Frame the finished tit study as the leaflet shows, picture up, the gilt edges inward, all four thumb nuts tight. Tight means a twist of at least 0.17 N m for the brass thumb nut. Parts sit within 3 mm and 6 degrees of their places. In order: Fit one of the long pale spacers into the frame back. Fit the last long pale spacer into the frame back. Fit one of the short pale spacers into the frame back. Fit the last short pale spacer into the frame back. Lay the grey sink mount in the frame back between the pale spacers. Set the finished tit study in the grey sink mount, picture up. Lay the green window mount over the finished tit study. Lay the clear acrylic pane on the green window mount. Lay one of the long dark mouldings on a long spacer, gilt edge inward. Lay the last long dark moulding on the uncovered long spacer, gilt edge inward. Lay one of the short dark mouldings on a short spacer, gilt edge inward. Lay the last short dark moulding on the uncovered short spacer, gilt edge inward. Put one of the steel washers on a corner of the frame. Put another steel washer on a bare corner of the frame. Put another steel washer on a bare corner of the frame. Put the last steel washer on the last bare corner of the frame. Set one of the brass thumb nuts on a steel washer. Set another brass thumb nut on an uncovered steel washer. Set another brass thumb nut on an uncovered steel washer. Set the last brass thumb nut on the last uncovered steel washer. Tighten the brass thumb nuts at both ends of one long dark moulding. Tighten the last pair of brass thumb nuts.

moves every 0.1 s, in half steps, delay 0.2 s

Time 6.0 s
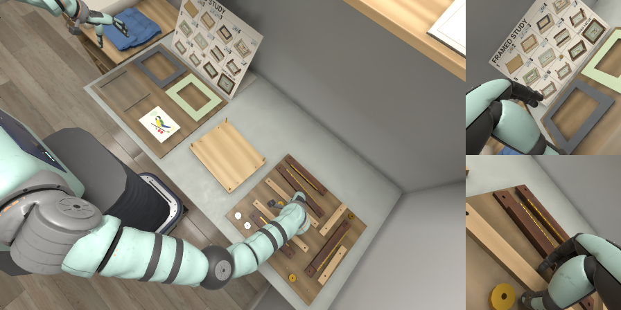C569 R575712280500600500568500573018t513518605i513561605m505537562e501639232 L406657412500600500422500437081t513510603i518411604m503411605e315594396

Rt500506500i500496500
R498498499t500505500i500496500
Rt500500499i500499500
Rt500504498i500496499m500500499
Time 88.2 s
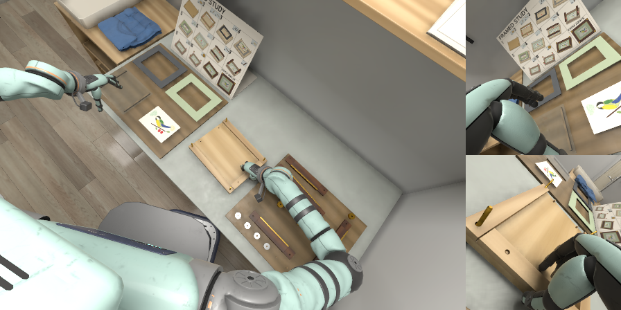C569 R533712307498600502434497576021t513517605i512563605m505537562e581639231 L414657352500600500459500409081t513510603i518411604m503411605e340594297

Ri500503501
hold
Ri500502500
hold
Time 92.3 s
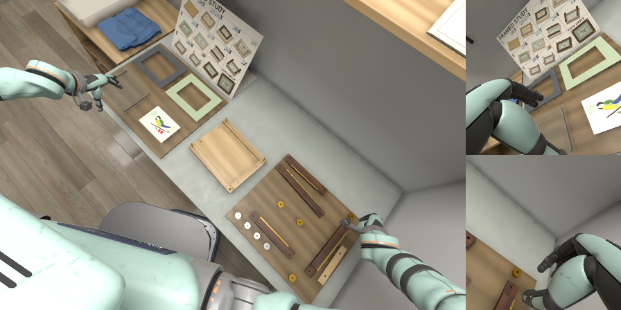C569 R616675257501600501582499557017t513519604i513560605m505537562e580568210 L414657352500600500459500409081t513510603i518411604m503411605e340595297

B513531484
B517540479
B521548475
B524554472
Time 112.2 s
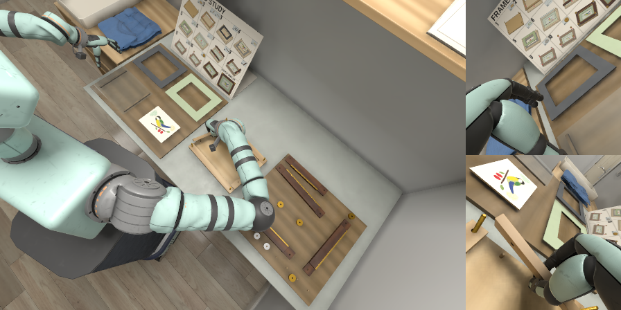C569 R497709346496600500450498587000t514534602i514545603m505538552e531652258 L393678411500600500437500422081t513510603i518411604m503411605e306621378

R522498474500534497500
R522498474500534497500
R521498472500534497500
R521496472500534497500
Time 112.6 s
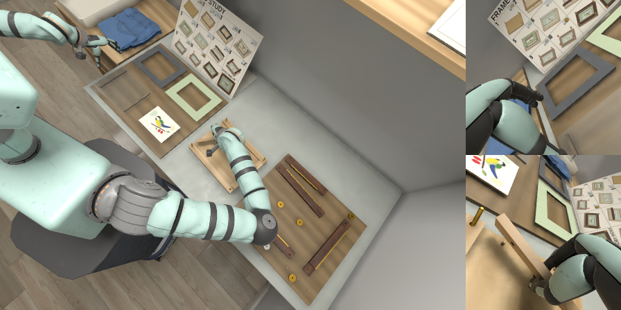C569 R502709341498600501474499597000t514534602i514545603m505538552e531649250 L393678411500600500437500422081t513510603i518411604m503411605e306621378

R522498474500532497500
R519500477499530499500t501505499
R515504481499524499500
R508508488499514499500
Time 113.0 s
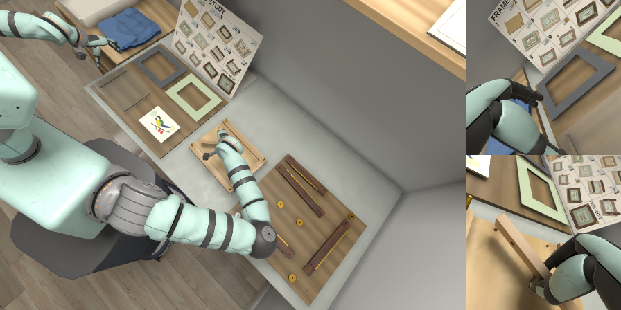C569 R507709336500600501496499600000t514534602i515545603m505538552e530649243 L393678411500600500437500422081t513510603i518411604m503411605e306621378

R502510493i500495499
R500510497t500505498
R499508499t500504499i500496499
R499504499t500501500i500498499
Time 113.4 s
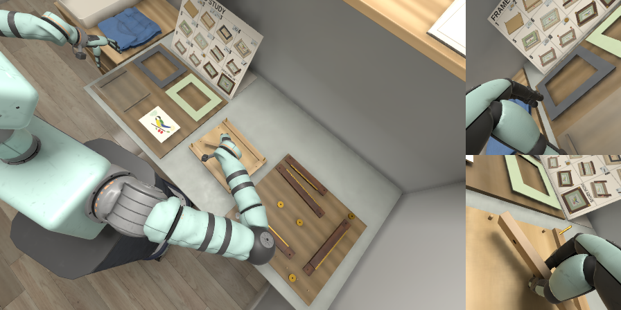C569 R509711334500600500505500600000t515534603i514545603m505538552e529650242 L393678411500600500437500422081t513510603i518411604m503411605e306621378

Rt500499500i500500499
Rt500499500i500501500
Rt500498500i500502500
Rt500497500i500503500
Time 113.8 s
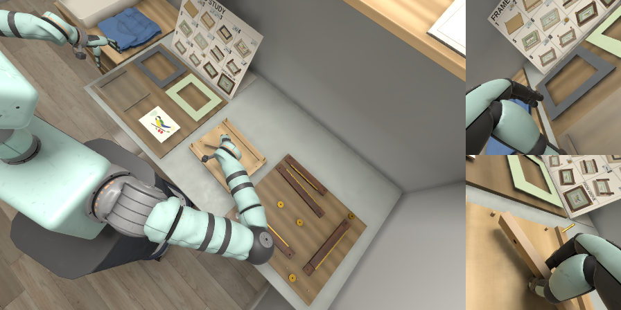C569 R508712334500600500505500600000t515533603i514546603m505538552e529651242 L393678411500600500437500422081t513510603i518411604m503411605e306621378

Rt500491501i500507501m500500502
Rt499483501i500513501
Rt498481501i499513502m500499506
Rt498483500i499513501m500500505
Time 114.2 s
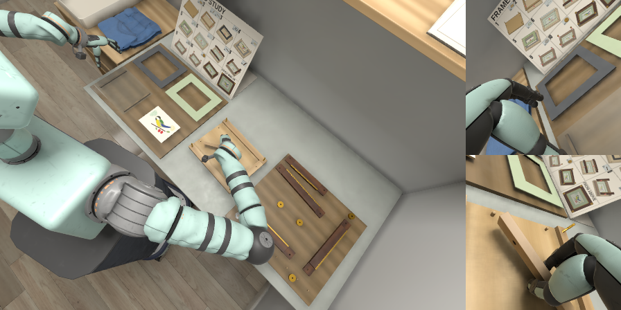C569 R508712334500600500505500600003t515529603i514551604m505538553e529651242 L393678411500600500437500422081t513510603i518411604m503411605e306621378

Rt498488500i499510501m500500505
Rt500499500i499510500m500500505
Rt500505501
Ri499505500
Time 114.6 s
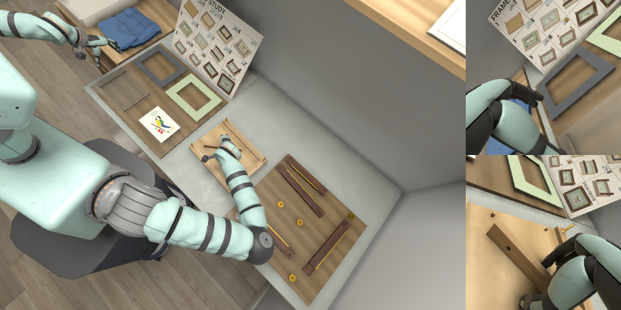C569 R508712334500600500505500600028t513510604i513563605m505537559e529651242 L393678411500600500437500422081t513510603i518411604m503411605e306621378

Rt500498500i499510500
R500498500t500493500i500508500
Rt500492500i501502500
R499496499t500493500i501497500
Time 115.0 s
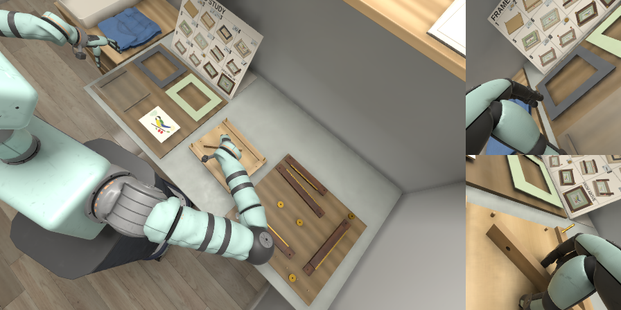C569 R508712334500600500505500600032t513511604i512574605m505537562e529651242 L393678411500600500437500422081t513510603i518411604m503411605e306621378

Rt500495500
Rt500499500
Rt500502500
hold
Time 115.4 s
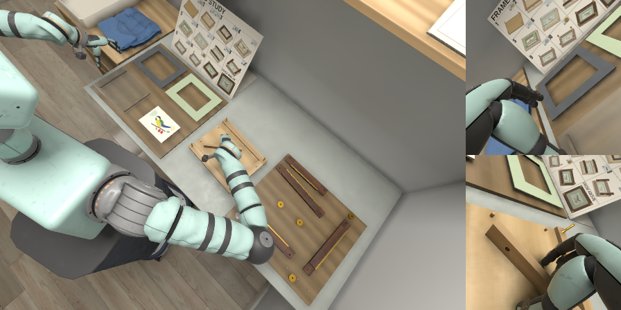C569 R508712334500600500505500600036t513506605i513572605m505537562e529651242 L393678411500600500437500422081t513510603i518411604m503411605e306621378

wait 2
R499490490
R498484483
R498482480
R498484480
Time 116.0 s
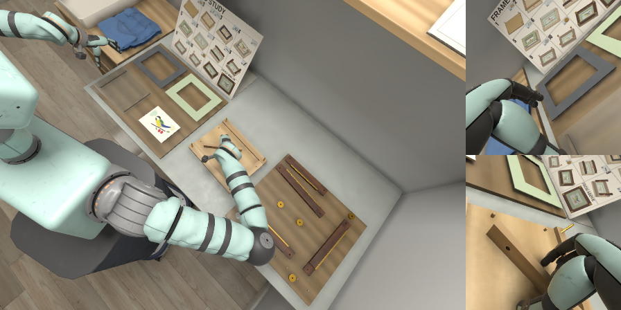C569 R508710332500600500505500600035t513506605i513572605m505537562e529649240 L393678411500600500437500422081t513510603i518411604m503411605e306621378

R499490482
R499494484
R499498487
R499498487
